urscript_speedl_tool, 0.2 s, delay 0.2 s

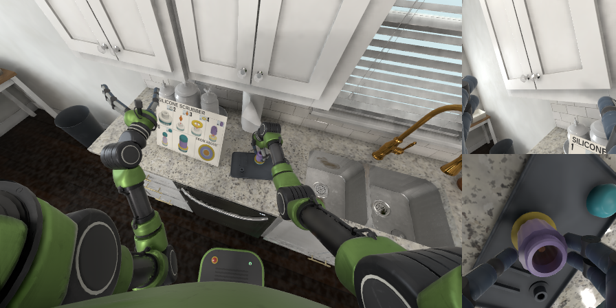R 159 842 534, 10 98 -18, 52 -21 -83, 50, tips 0 -32 144, 12 33 146, -12 37 146. L -319 379 486, -39 -21 90, 83 34 44, 126, tips 0 75 145, 12 -74 147, -12 -74 147. Base. Head 5 57. Camera 1828, 0 84 54, 100 0 0

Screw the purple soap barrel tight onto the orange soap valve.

speedl(in_tool([-0.005, -0.004, 0.000, -0.03, 0.44, -2.08]), a=5) # right
rq_move(136) # right
set_thumb([0.000, 0.000, 0.000]) # right
set_index([0.000, 0.000, 0.000]) # right
set_middle([0.000, 0.000, 0.000]) # right
speedl(in_tool([0.001, 0.000, -0.001, 0.00, 0.00, 0.00]), a=5) # left
rq_move(0) # left
set_thumb([0.000, 0.000, 0.000]) # left
set_index([0.000, 0.000, 0.000]) # left
set_middle([0.000, 0.000, 0.000]) # left
set_base([0.000, 0.000, 0.00])
set_head([0.00, 0.00])
